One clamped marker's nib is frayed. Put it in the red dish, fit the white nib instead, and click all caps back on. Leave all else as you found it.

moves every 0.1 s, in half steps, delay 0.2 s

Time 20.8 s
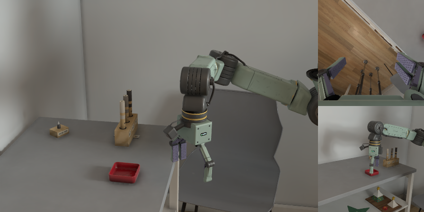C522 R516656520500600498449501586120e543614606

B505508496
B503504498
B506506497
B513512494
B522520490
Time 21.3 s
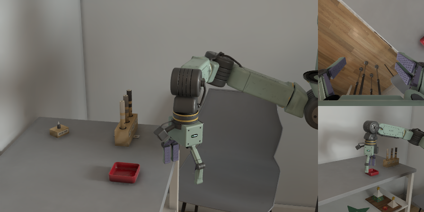C522 R512656518499600498451501587120e540614604

B529526486
B535532482
B540536480
B544539479
B546541478
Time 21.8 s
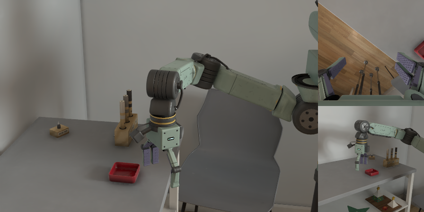C522 R493656514499600498455501589120e525614597

B547542477
B547542476
B544539478
B541536480
B536532483
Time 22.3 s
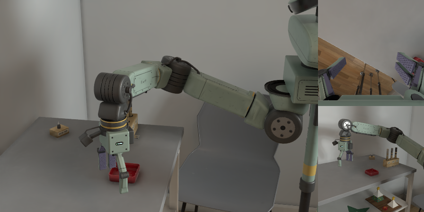C522 R462656508499600498463501593120e502614589

B531528485
B524522488
B517515491
B509508495
hold
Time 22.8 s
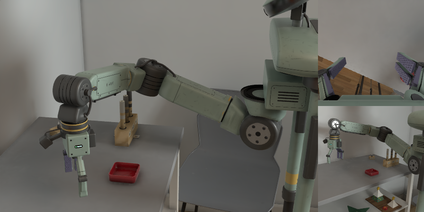C522 R444656506499600498467501594120e487614585

hold
hold
hold
hold
hold
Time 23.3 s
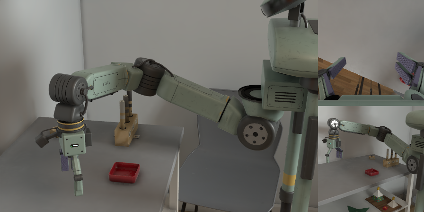C522 R443656506499600498468501595120e486614585

R502498508500502500494
R508494545501506506500
R515486587501512512490
R518482613501516514500
R519480615501518514493
R518482613501518514500
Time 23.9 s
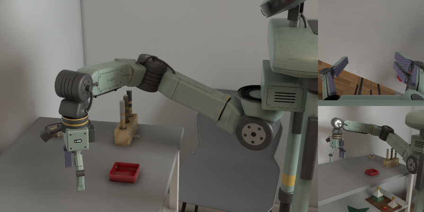C522 R445654518493600499473499596109e492611599

R521482614501518514491
R519482617501518512500
R518482613503518512491e572502578
R519482615503518514500e578506577
R521482614503518514492
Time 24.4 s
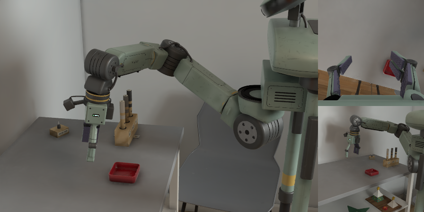C522 R449650547480598501489497599096e510609623

R519482615501518514500
R519482617501518514492
R519482617503518514500
R519482617503518512491
R518482613503518512500
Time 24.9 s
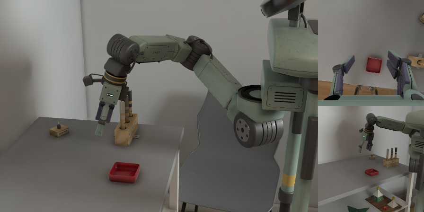C522 R454645576468595506505495600080e533611640

R519482615501518514492e584528537
R518482613501518514500
R519482615503518514492
R519482615503518514500
R521482614503518516492
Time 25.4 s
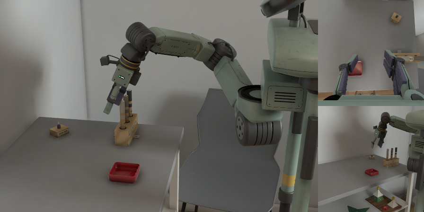C522 R459640605459590512521496598068e554618649

R521482614501518514500
R518482613501518514492
R519486615503518514500
R521492616503516514500
R521506614
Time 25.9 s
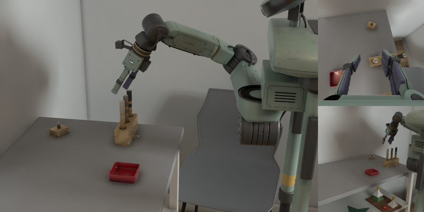C522 R464636635450584521537499593052e572624652

R519518604501504504500
R510516567
hold
R500500500
hold
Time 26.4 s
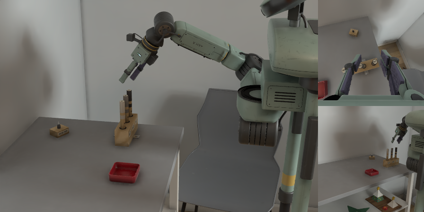C522 R468638658447581524542501591052e580631653

R500500498e494504501
R498500492 B501499499
R499500486500498500500 B503498496
R502500479 B506498493
R502500471500496498500 B509497491
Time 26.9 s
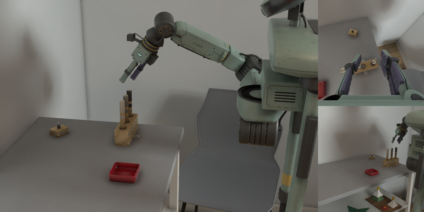C522 R468638658447581525542500591052e579632653

R502500461500494498500 B511496489
R503502456500494500500 B513495487
R505502456500494500500 B514495485
R504500452500494500500 B515495484
R503498448500492500500 B515495484
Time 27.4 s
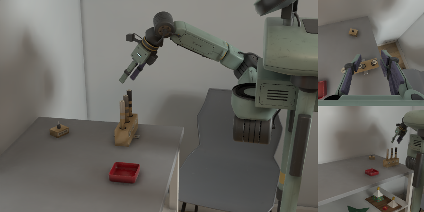C522 R468638658447581525542500591052e578631658

R504500450498492500500 B515495485
R504500452498494500500 B514495485
R505500456500494500500 B513495486
R504500460 B512495487
R503500469500496500500 B510496490
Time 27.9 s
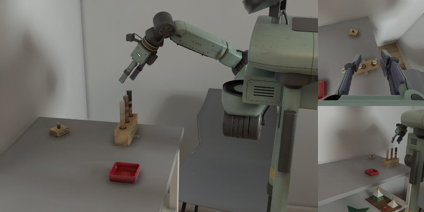C522 R467638658447581524542500591052e577630664

R501500475 B508498492
R501500484 B505499495
R500498490500498500500
R502500498
hold
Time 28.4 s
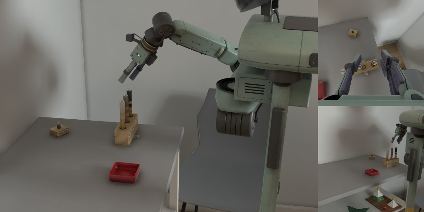C522 R467638658447581525542500591052e576629667

hold
hold
R506536511497500497486
R513566522496498493500
R510556518
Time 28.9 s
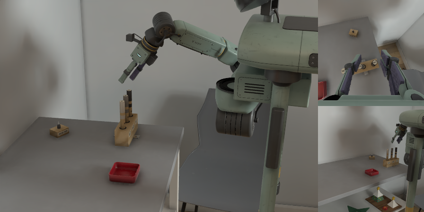C522 R467638658447581524542500591051e577631667

R506522507
R502502500
hold
hold
hold
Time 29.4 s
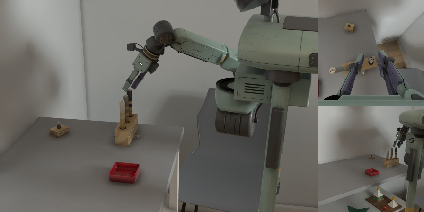C522 R469647661449583523541500591038e579635667

hold
R500524500500500498494
R500548500500500498492
R500548500
R500530498
R500512500
hold
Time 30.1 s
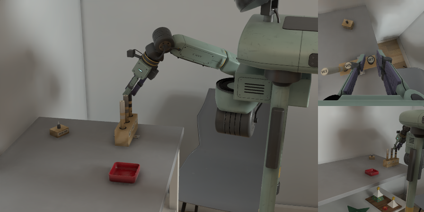C522 R469655661450584523541500591030e580639667

hold
R500498500500500500470
hold
hold
hold
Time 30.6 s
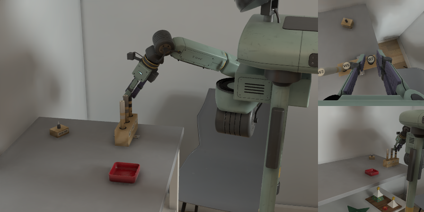C522 R469656661450584523541500591025e580640667

hold
hold
hold
hold
hold
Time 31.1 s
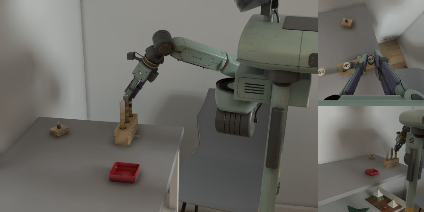C522 R469656661450584523541500591017e580640667

hold
R500490500
R500478500
R502462500
R502458498
R507456496
R515464493
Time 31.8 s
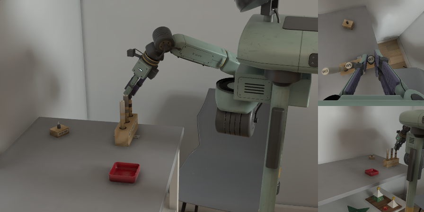C522 R469650661450584523541500591017e579636667

R532476487
R543490480
R533498485
hold
hold
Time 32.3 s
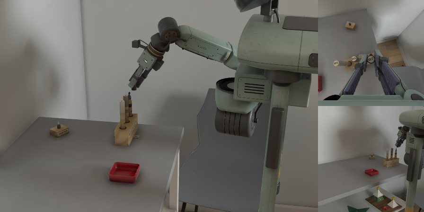C522 R476644657450583523541500591017e585634665

hold
R525528501
R547558500
R555576500
R551580499
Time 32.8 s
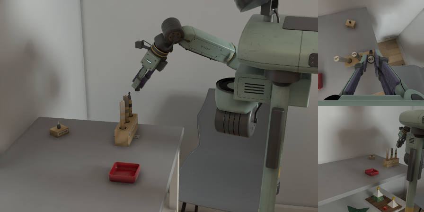C522 R480648657450584523541500591017e590639664

R535584501
R522590499
R510594500
R504592499
R500578500
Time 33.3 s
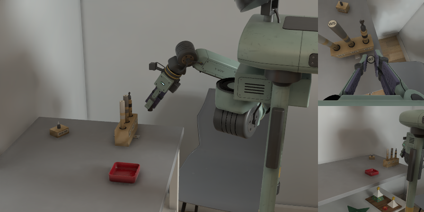C522 R489669657450583522541500591017e602657657

R500562500
R502540500
R500524500
R500512500
hold
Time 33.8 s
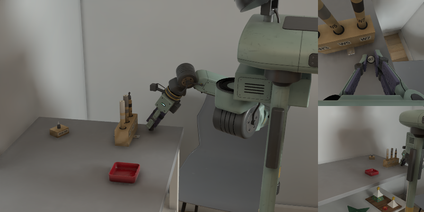C522 R489685657450584522541500591017e604666653

hold
R500502500500500500516
hold
hold
hold
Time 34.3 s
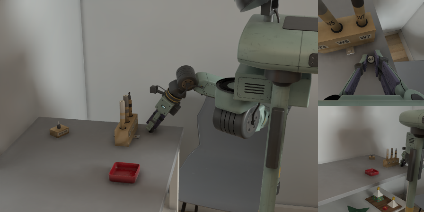C522 R489686657450583523541500591019e604667653

hold
hold
R500496500
R500480500
R502460500
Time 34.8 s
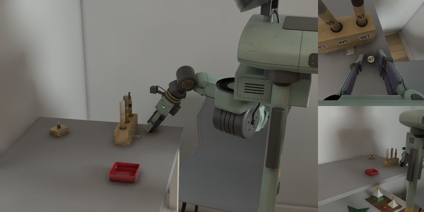C522 R489686657450583523541500591033e604666653

R502432502496502493500
R500410502493500485500
R494398501489500480500
R490396500489500478500
R484398501489500476500
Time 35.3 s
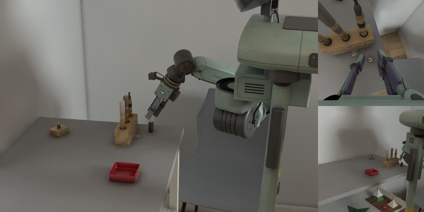C522 R489668657457588519541500591033e597650660

R476402503488500472500e421378521
R464412506487500468500e417358506
R451430509485500468496e407370498
R437458512485500468500
R427488512487500470495
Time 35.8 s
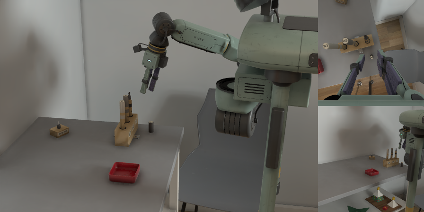C522 R482645658481598508541500591033e577618664

R437526512491500475500
R455552508492500483500
R479560507496500493500
R493550504500500498496
R500536500
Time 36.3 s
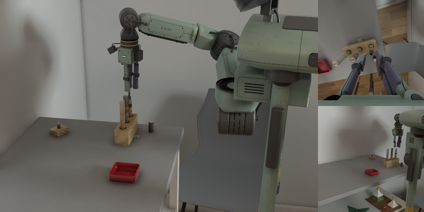C522 R468651660500600499541500591028e555614666

R502524500
R500512500
hold
hold
R500500500500500500476
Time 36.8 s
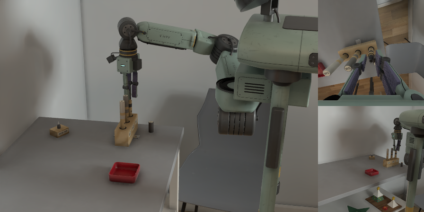C522 R468656661500600500541500591024e556617666

hold
hold
hold
hold
hold
hold
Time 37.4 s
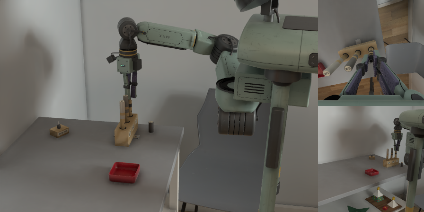C522 R468656661500600500541500591011e556617666

hold
hold
hold
R500490500
R500480500
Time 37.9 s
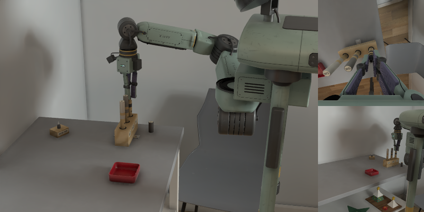C522 R468656661500600500541500591010e556617666

R500468500
R500462498
R499442486
R499430467500498502500
R499444437503496505500
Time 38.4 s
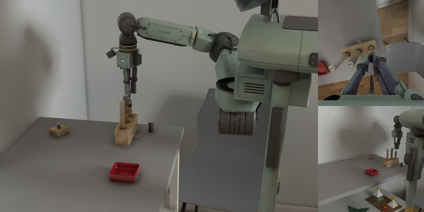C522 R468649660500600500541500591010e555612665

R499476408503494505500
R499496394501494506500
R498498388499494506500
R499496390500494508500
R499496390502494508500
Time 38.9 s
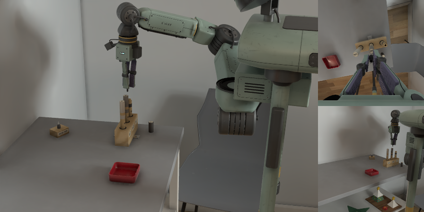C522 R468640640496600502538500593010e554606662

R499498392502494508500
R497498390501492506500e456496495
R498498388499492506500e440506497
R497500392500494508500e439502493
R497508392502494508500e428506491
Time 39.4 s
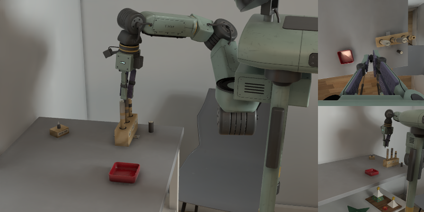C522 R468639612489599504532500595010e545602660

R498522396502492508500e428504487
R497546411502492508500e429522493
R498570425502492508500e432534496
R498590445500494508500e449540501
R499600457500494508500e464532502
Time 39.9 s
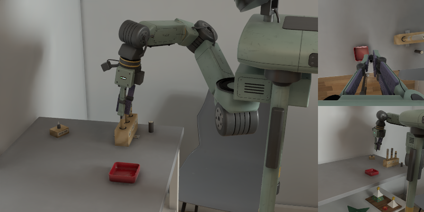C522 R468646587482598505526500597010e527605657

R501604465502494508500e469528500
R501598469501494506500
R500562482501496504500
hold
hold
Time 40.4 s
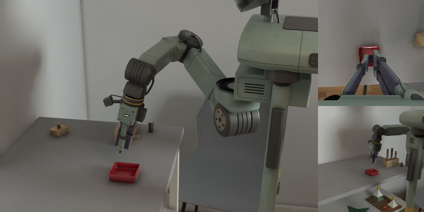C522 R468670576476597506521500598010e518612656

hold
R498528500
R496554501
R498560500
R500546500
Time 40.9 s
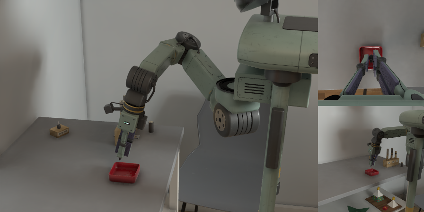C522 R467675576475597505521500598010e517614656

R502528500
R500516500500500500518
R498508500
hold
R500500500
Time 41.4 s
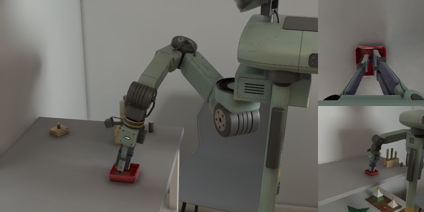C522 R467684576475597505521500598011e516616657

hold
hold
hold
hold
hold
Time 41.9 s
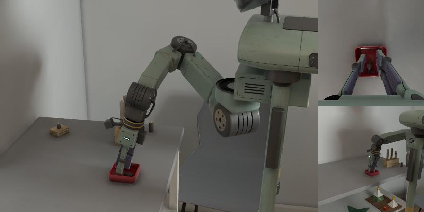C522 R467684576475597505521500598028e516616657

R498456500499504496500
R493418508496508491500
R476416530496510489500
R455446557496510489500
R438478575498508490500
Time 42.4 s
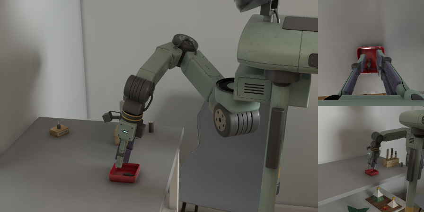C522 R466673577479598505524501597028e518612656

R430496583498506492500e509526514
R428504585499504494500e503528512
R428506585499504496500e498526509
R428506585499506496500
R428506585499506494500
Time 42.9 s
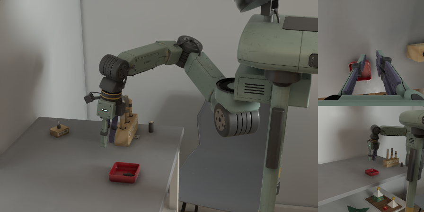C522 R450669596487599503530501595028e520618660

R426504586499506494500
R430504583501504496503
R428504585501504496500
R430506583499504496500
R428506585499506496500
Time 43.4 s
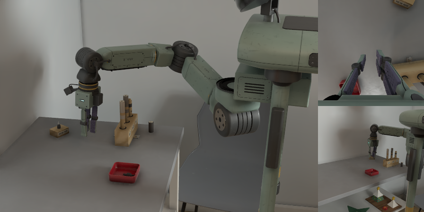C522 R432670618492600502534501594028e515621658

R426504586499506496500
R428504583499506496500
R428504583499506496500
R429506581501504496500
R433504576501504496500
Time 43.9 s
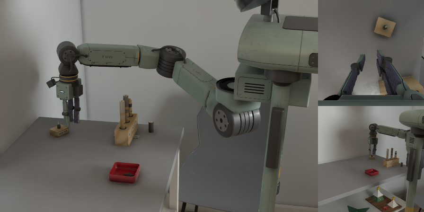C522 R414672639498600500539501592031e502624651

R454504551
R480502521
hold
hold
hold
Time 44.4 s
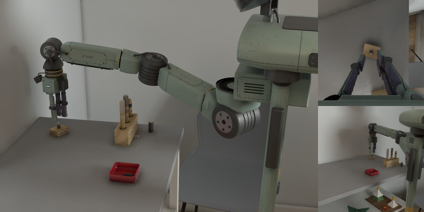C522 R403673652501600499541500591031e491626641

hold
R500514500500500500497
R498530500
R498542500
R500540500500500500496
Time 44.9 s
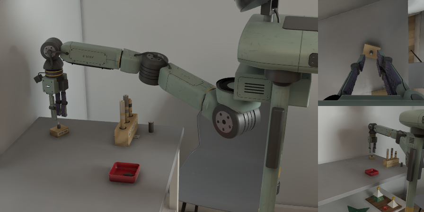C522 R403674652500600500541500591030e491627642

R502532500
R500522500
hold
R500504500
hold
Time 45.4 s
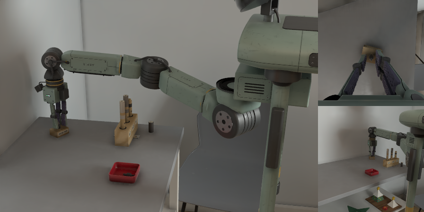C522 R402682652500600500541500591024e492630643

R500500500500500500476
R500500500
hold
hold
hold
hold
